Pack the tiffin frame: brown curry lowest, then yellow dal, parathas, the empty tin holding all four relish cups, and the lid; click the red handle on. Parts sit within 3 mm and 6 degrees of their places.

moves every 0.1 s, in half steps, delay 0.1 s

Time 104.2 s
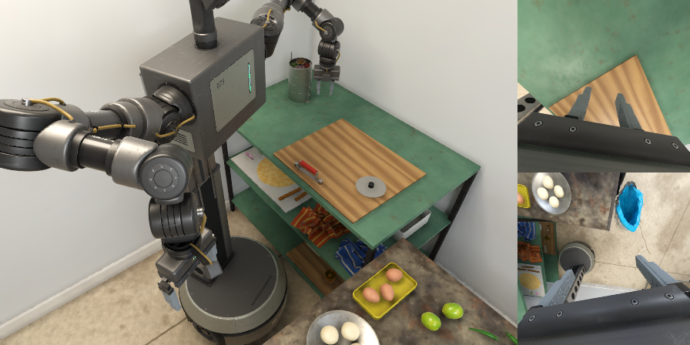C544 R460674353500600500448500415110e403589371 L565740622500600501599500484044e525633648

L543532390
L543532390
L544532389
L543532390
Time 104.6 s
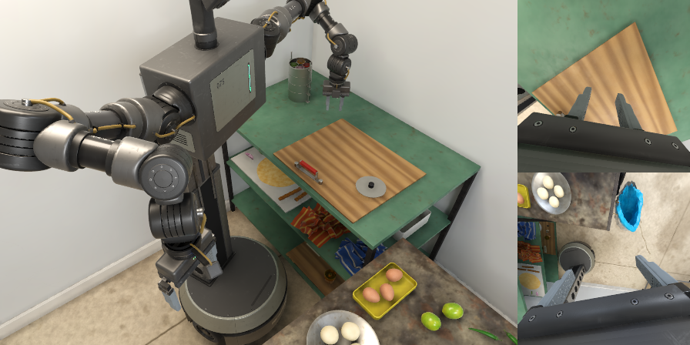C544 R460675353500600500448500415110e403589371 L573746600500600501599500484044e545641640

L543532387
L543532390
L544532389
L543532390e578534410
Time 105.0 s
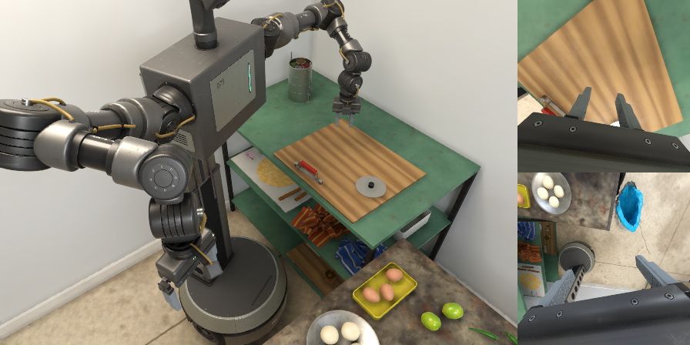C544 R460674353500600500448500415110e403589371 L581752578500600500599500484044e562650625

L543532390
L544530389499500498500
L543530390
L543532390
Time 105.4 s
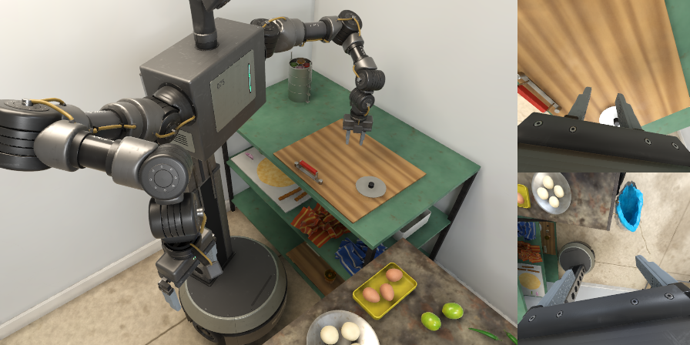C544 R460674353500600500448500415110e403589371 L589759556500600500599500484044e576657606

L543532390
L541530391
L539528398
L534524413
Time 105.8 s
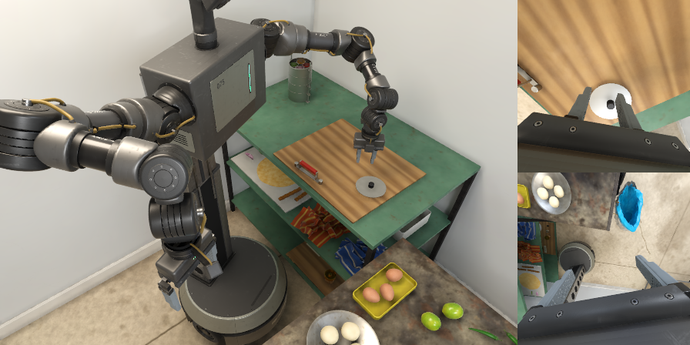C544 R460674353500600500448500415110e403589371 L597765535500600500599500484044e584664585

L525518437
L513510463
L505506485
L502502499
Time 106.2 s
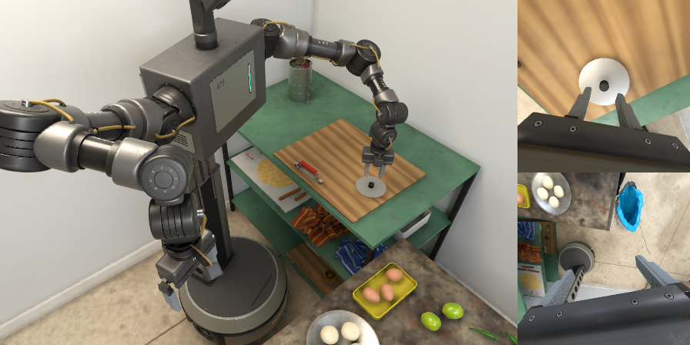C544 R460675353500600500448500415110e403589371 L602769521500600500599500484044e586668571

hold
hold
L500518500e499504496
L500536500e497514487
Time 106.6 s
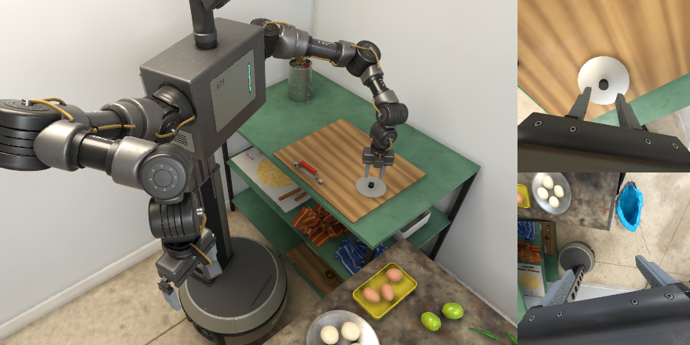C544 R460674353500600500448500415110e403589371 L602769521500600500599500484044e586669570

L500550500
L501552502
L501546502
L498536501
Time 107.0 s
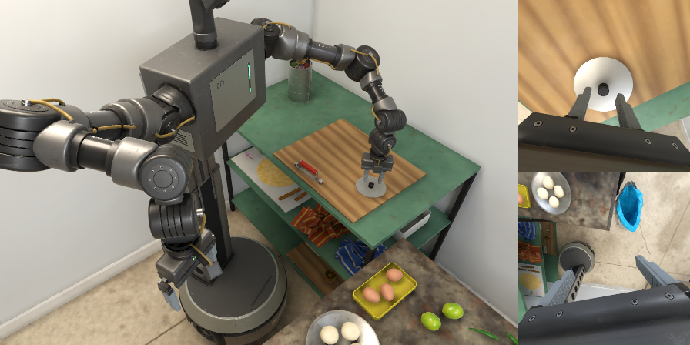C544 R460675353500600500448500415110e403589371 L602777521500600500599500484044e585673567

L498520501
hold
hold
L500498500500500500471
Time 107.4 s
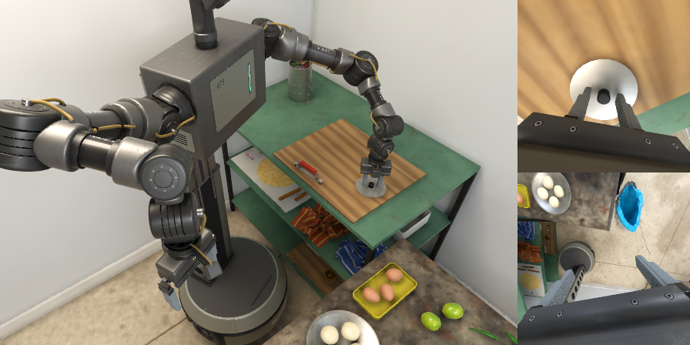C544 R460675353500600500448500415110e403589371 L602782521500600500599500484044e584676566

hold
hold
hold
hold
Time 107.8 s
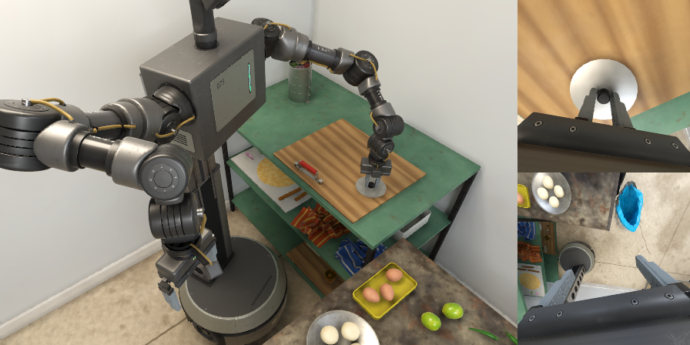C544 R460675353500600500448500415110e403589371 L602782521500600500599500484021e584676566

hold
hold
L500500500500500500492
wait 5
L498480504
L496458511500498500500
L488442539500494500500
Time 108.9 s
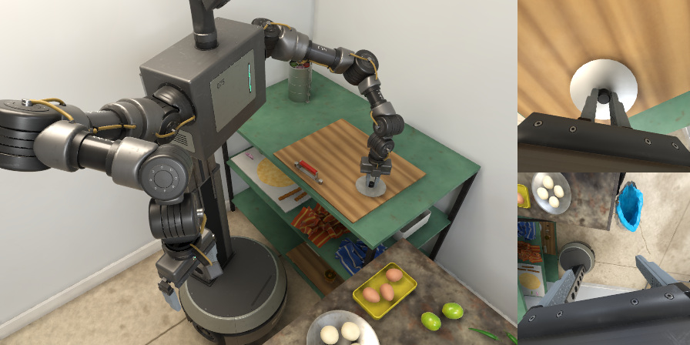C544 R460675353500600500448500415110e403589371 L602780521500600500599500484021e584675566

L475440569500490500500
L465444595500488500500
L460450605500486500500
L460456610501486502500e471456611
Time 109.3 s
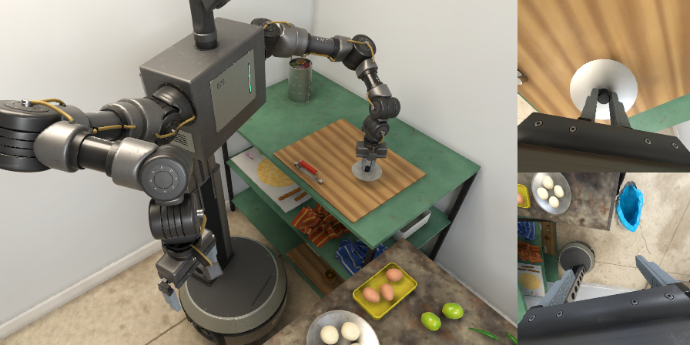C544 R460675353500600500448500415110e403589371 L597769535501600500600499491021e584668582

L459458609501486502500
L459456609500486500500
L459456609500486500500
L460456610500486500500
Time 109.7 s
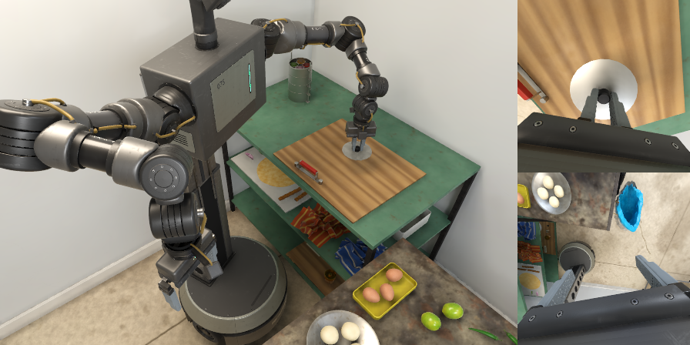C544 R460675353500600500448500415110e403589371 L590761556501600500600499500021e577660603

L458456612500486503500
L460456610498486501500
L459456609500484500500
L460456607500484500500
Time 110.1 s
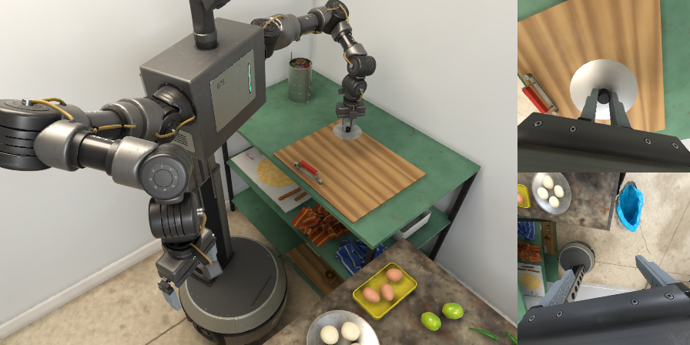C544 R460674353500600500448500415110e403589371 L583752578500600500599500510021e564651623

L460456607501486502500
L460456610501486502500
L459456609500486500500
L459458609500486500500e395458553
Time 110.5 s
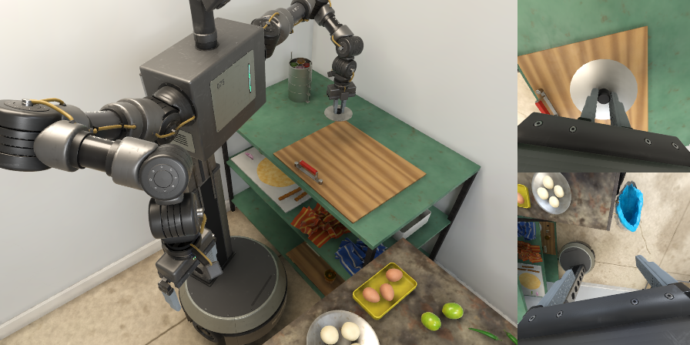C544 R460675353500600500448500415110e403589371 L575744599500600500598500520021e547642638

L460456610500486500500e397460543
L459456609500484500500e398466534
L459456609500484500500
L460458607500486500500
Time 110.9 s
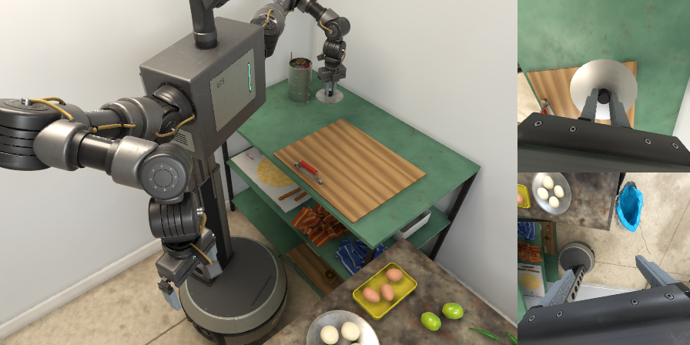C544 R460675353500600500448500415110e403589371 L568735621500600500595500530021e527633648

L460454610501486502500
L460456610503486500500
L460458610502486499500e434472503
L460464613502486499500e439478502
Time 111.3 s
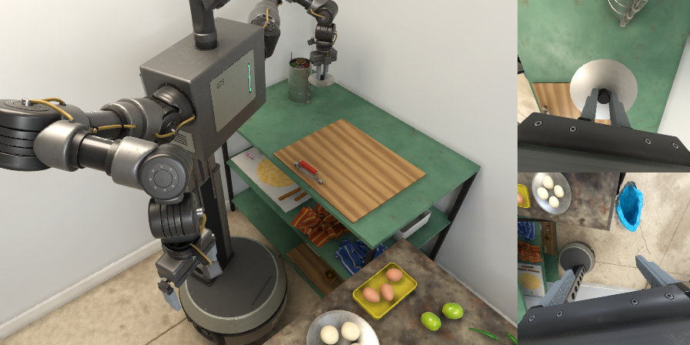C544 R460674353500600500448500415110e403589371 L560727642500600500592500539021e511626651

L458472612500486500500e453486501
L457486616500484500500
L457494616500484500500
L458500617501486502500
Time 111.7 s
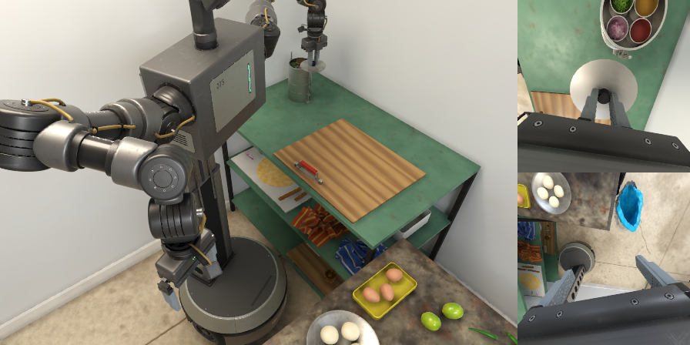C544 R460675353500600500448500415110e403589371 L553722664500600499588500548021e501623651

L458500614503486500500
L462500606503486500500
L465498595503488500500
L473498573500492500500
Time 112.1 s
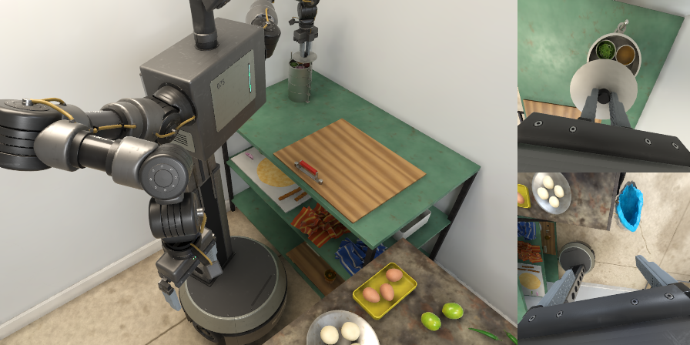C544 R460674353500600500448500415110e403589371 L545722686500600500583500556021e502623651

L480498551500494500500
L491498526
hold
hold
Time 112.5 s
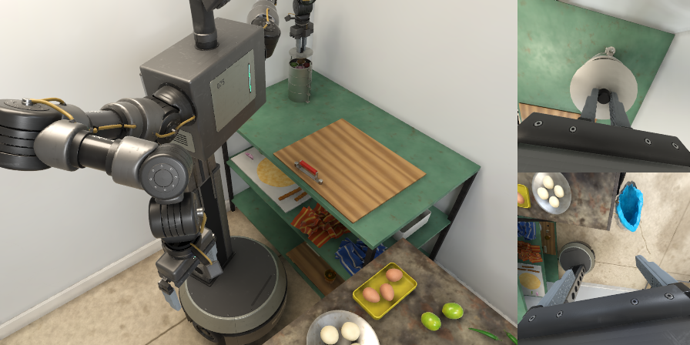C544 R460674353500600500448500415110e403589371 L542722696500600500581500559021e506625651

hold
hold
L500520500
L500540500
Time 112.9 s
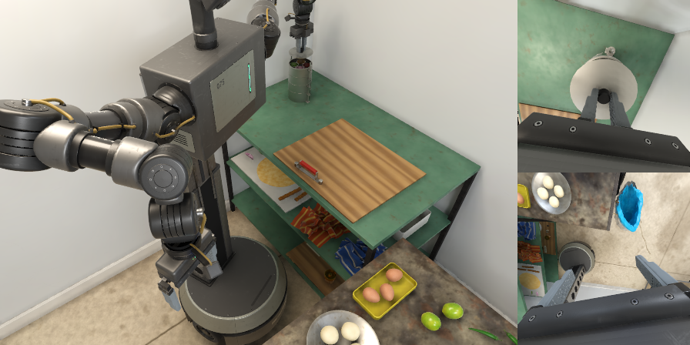C544 R460675353500600500448500415110e403589371 L542722695500600500581500559021e506625651

L500552500
L500550500
L500542500
L499534498
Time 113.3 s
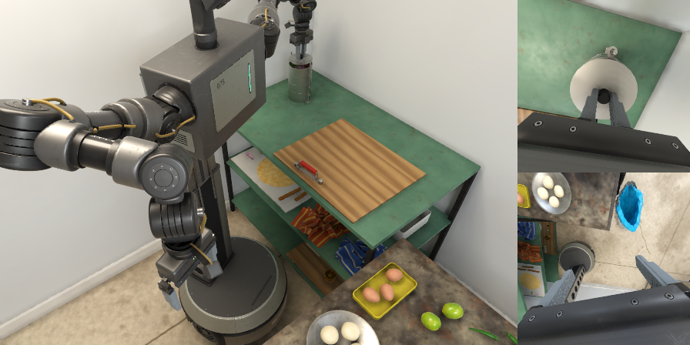C544 R460674353500600500448500415110e403589371 L542732695500600500581500559021e507631652

L499526498
L499520498
L500512500
L500504500
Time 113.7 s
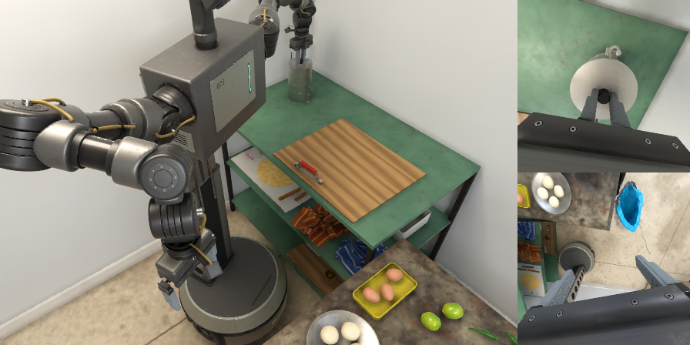C544 R460674353500600500448500415110e403589371 L542737695500600500581500559021e508635652

hold
hold
L500504500500500500519
hold
hold
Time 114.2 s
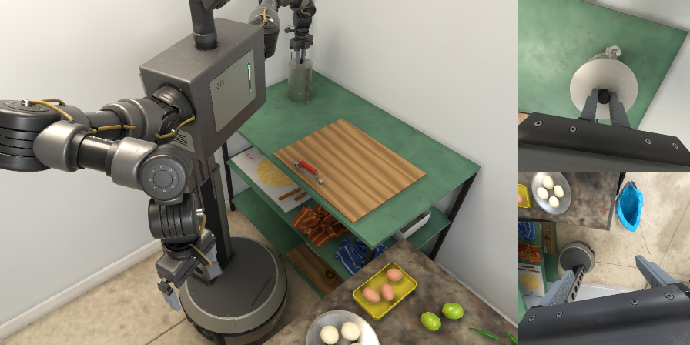C544 R460675353500600500448500415110e403589371 L542737695500600500581500559023e509635652

hold
L500494500
L500474497
L498452488
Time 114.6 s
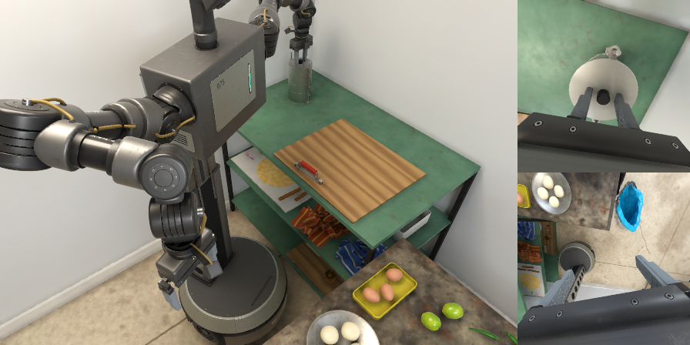C544 R460674353500600500448500415110e403589371 L542737695500600500581500559040e509635652

L498440457
L501442421500498500500
L501460394e431462496
L501482381e436484496
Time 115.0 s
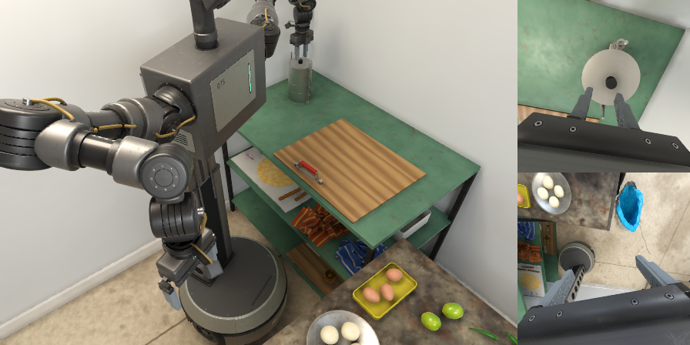C544 R460674353500600500448500415110e403589371 L542728688500600500581500559040e501627652

L501510375e452504499
L503528377498498501500e472514501
L503538380e484524503
L502540382e495526504
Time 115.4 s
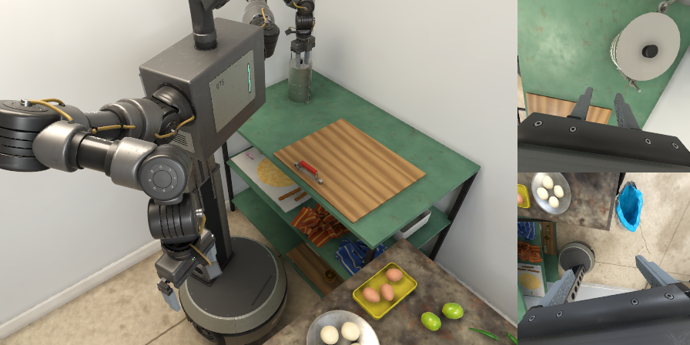C544 R460674353500600500448500415110e403589371 L542727665500600501580499560040e491625652

L503538380
L501538381500498500500
L501536381
L503538380e546534505
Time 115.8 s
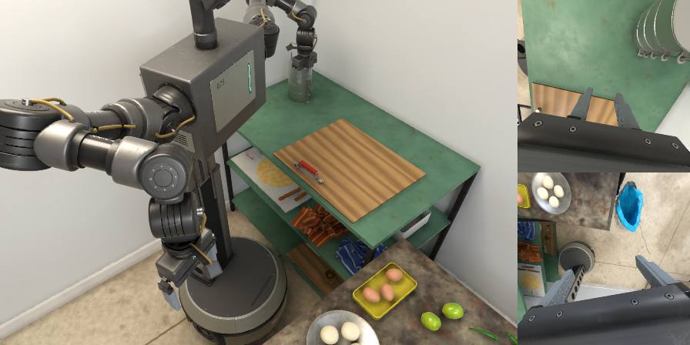C544 R460674353500600500448500415110e403589371 L542735642500600501580500561040e493630652

L504538381497498500500
L503538380
L501538384
L501536381
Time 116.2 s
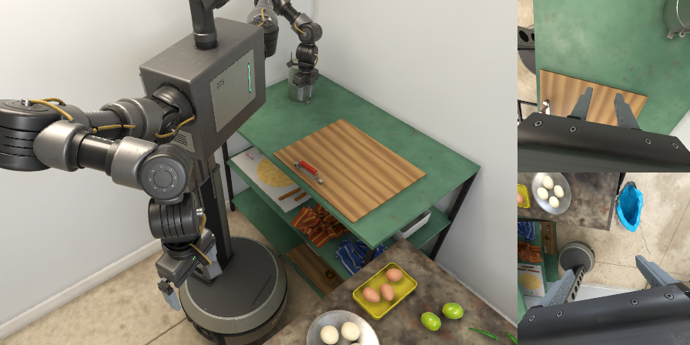C544 R460674353500600500448500415110e403589371 L541742618500600501579500562040e506637652

L502536382500498500500e658524463
L504536381e679526439
L501538381e683538415
L501538381498498501500e666558398
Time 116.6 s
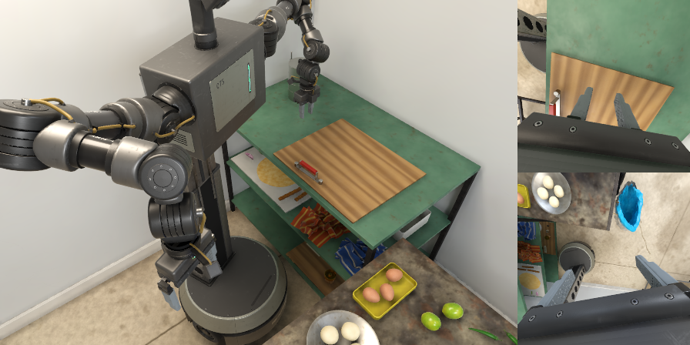C544 R460674353500600500448500415110e403589371 L541750596500600501578499562040e535642645

L501538381e653570380
L498538378
L503536380
L501536381500498500500
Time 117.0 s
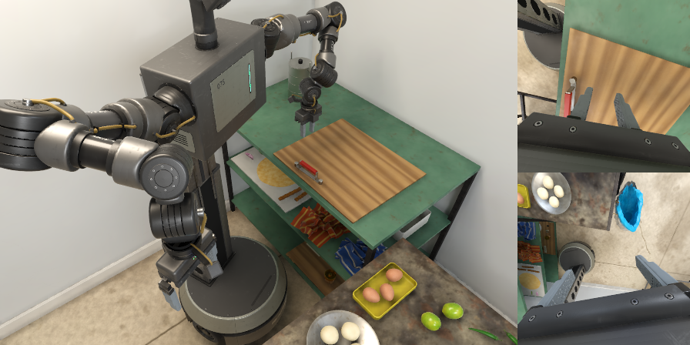C544 R460674353500600500448500415110e403589371 L541757572500600500578500563040e566655621

L501536384
L501532394
L501524418
L500518445
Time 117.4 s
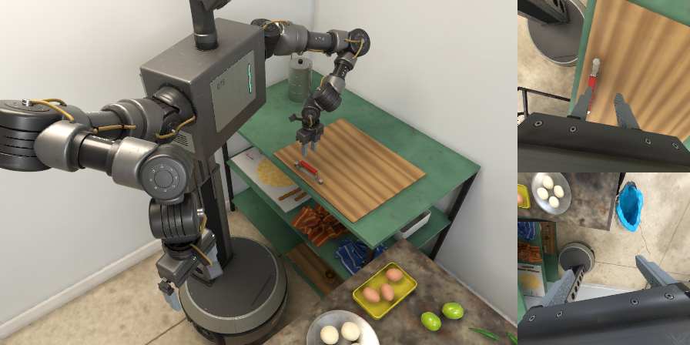C544 R460675353500600500448500415110e403589371 L541764550500600501577500564040e582667590

L499508474
hold
L500500500
L500500500
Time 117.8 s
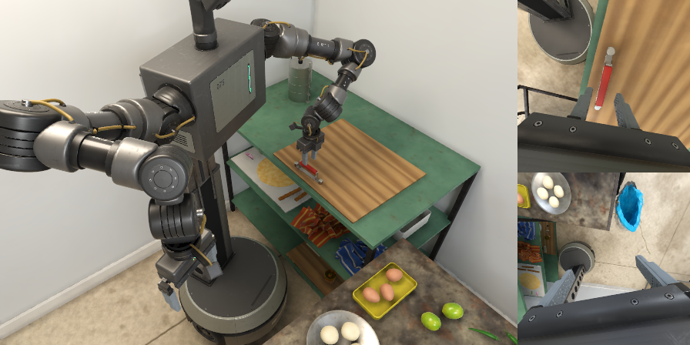C544 R460675353500600500448500415110e403589371 L540766543500600501577500564040e584670580

hold
L499510498
L499526498499498498500e494514505
L500542500e488524508
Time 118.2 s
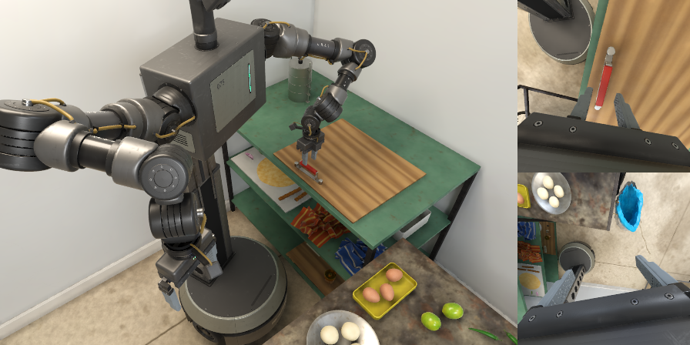C544 R460675353500600500448500415110e403589371 L541767543500600500577500564040e584671580

L501550502e487528509
L501548502
L500540500
L500526500
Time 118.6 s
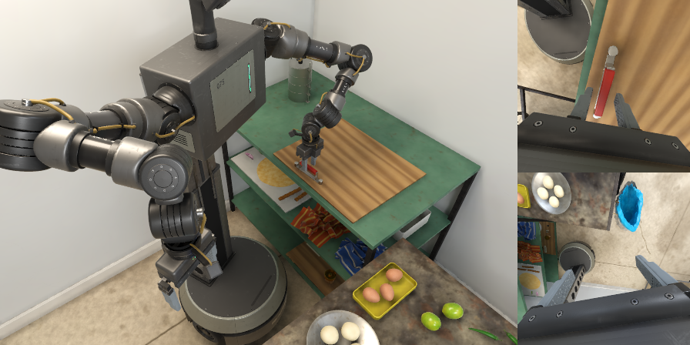C544 R460675353500600500448500415110e402589371 L541776543500600500577500564040e581676581

L499512498
hold
hold
L500500500500500500460
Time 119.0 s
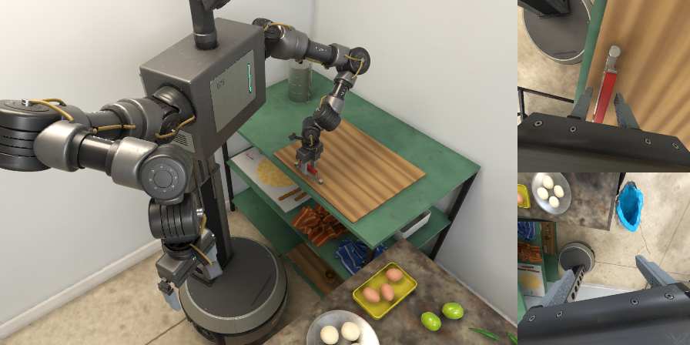C544 R460675353500600500448500415110e403589371 L540779543500600500577500564040e580678582

hold
hold
hold
hold
